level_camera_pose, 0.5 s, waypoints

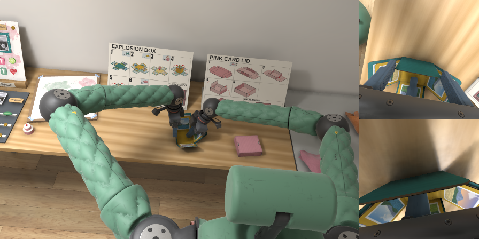R 128 1297 1036, -43 90 -5, 13 0 -99, 0. L 49 1226 1025, 4 100 0, -13 0 99, 87. Base. Camera 1314, 5 75 66, 100 -6 0
R532824509457590495513500401000 L512807506504600500487500599087 B500500500

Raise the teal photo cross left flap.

R532826509458591495513500401000 L526811508523597503487500599085
